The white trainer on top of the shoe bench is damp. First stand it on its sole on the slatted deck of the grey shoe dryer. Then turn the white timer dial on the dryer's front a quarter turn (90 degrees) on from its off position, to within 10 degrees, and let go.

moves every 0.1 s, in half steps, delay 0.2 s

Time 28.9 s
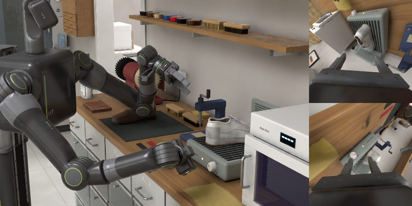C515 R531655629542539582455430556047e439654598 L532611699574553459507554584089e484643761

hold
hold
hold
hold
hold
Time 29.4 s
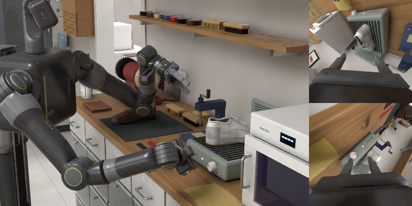C515 R531655629542539582455430556047e439654598 L532611699574553459507554584089e484643761

hold
hold
hold
hold
hold
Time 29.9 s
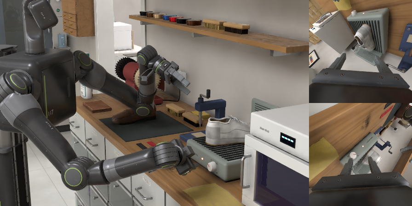C515 R531655629542539582455430556047e439654598 L532611699574553459507554584089e484643761

hold
hold
hold
hold
hold
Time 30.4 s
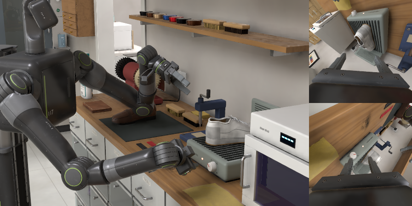C515 R531655629542539582455430556047e439654598 L532611699574553459507554584089e484643761

hold
hold
hold
hold
hold
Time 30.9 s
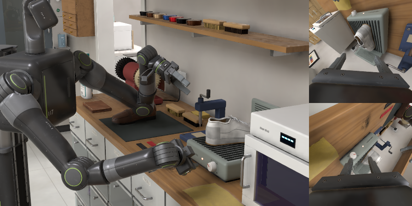C515 R531655629542539582455430556047e439654598 L532611699574553459507554584089e484643761

hold
hold
hold
hold
hold
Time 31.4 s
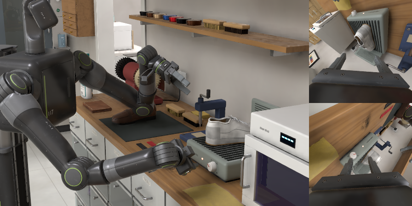C515 R531655629542539582455430556047e439654598 L532611699574553459507554584089e484643761

hold
hold
hold
hold
hold
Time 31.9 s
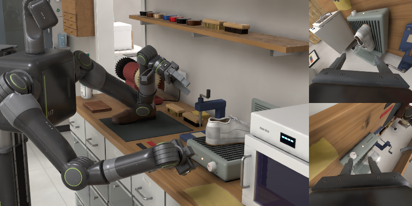C515 R531655629542539582455430556047e439654598 L532611699574553459507554584089e484643761

done
